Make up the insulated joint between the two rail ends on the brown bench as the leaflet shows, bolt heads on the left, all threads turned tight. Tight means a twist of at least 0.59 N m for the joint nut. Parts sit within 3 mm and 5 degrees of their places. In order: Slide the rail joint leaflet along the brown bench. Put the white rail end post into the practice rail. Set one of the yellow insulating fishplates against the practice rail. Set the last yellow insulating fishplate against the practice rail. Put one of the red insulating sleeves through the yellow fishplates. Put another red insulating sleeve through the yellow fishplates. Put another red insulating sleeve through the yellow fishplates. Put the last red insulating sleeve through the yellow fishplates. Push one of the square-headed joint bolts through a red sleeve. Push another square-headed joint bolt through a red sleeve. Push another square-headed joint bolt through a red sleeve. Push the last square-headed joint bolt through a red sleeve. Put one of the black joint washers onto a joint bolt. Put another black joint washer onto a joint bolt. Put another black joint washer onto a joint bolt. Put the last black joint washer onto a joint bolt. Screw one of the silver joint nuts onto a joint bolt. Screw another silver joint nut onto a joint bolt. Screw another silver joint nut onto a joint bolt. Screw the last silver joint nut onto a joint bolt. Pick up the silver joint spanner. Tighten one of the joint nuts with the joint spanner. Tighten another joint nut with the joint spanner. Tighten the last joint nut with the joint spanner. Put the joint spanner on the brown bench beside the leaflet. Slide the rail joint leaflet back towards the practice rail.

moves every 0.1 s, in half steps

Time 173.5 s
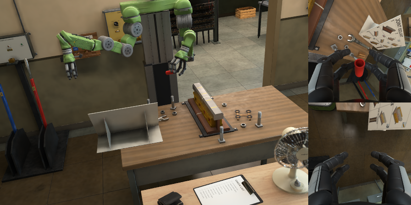C529 R343677683503598480517479404054t518465647i518535647m482535647r482465647e396645742 L516697697454583467440444442044t519530646i518470646m482482644r482519645e542697774

L611560491531466495500
L609558495530462497500
L611558499530460499500
L610558505530458503500
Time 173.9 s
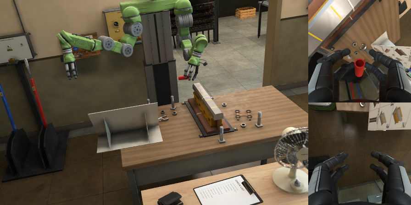C529 R343677683503598480517479404054t518465647i518535647m482535647r482465647e396645742 L538710695462589476458460418044t519530646i518470646m482482644r482519645e547695774

L613556513528458505500
L614552528523458506500
L613548539522462504500
L607544551518466502500
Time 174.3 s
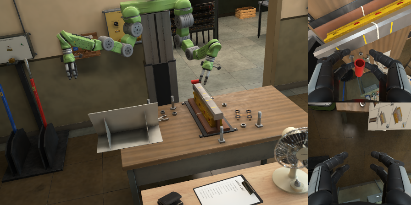C529 R343677683503598480517479404054t518465647i518535647m482535647r482465647e396645742 L561721700463591482485475404044t519530646i518470646m482482644r482519645e553694775

L605542557514468497500
L600544560515472495500
L596550560515478493500
L587566555517482494500
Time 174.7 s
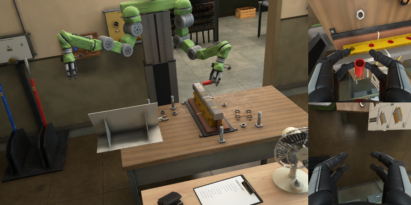C529 R343677683503598480517479404054t518465647i518535647m482535647r482465647e396645742 L582730712467593485504486401044t519530646i518470646m482482644r482519645e557695779

L572584547519484494500
L541602534519486494500
L508608521517488494500
L475586508511492495500
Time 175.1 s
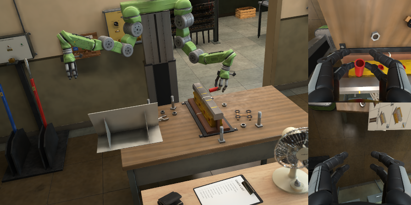C529 R344677683503598480517479404054t518465647i518535647m482535647r482465647e396645742 L591750719471595494514498401044t519530646i518470646m482482644r482519645e559704780

L460552500505496494500
L468522497
hold
L498500500
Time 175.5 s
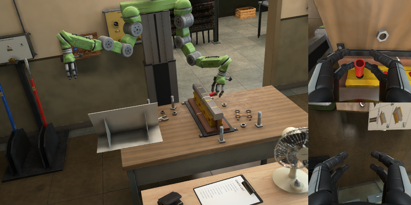C529 R343677683503598480517479404054t518465647i518535647m482535647r482465647e396645742 L585757719473596496516500401044t519530646i518470646m482482644r482519645e555708782

hold
hold
hold
hold
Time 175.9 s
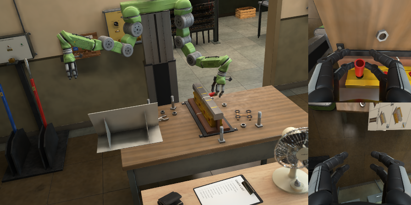C529 R344677683503598480517479404054t518465647i518535647m482535647r482465647e396645742 L585757719473596495516500401044t519530646i518470646m482482644r482519645e555708782

hold
hold
L496502502500498502500
L490504499500496504500
